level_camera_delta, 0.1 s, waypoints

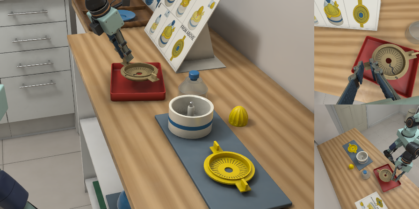R -95 578 1294, 35 89 29, 64 0 -77, 21. Camera 1526, 1 51 86, 100 -2 0

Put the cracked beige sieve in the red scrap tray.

R500515500500500500479
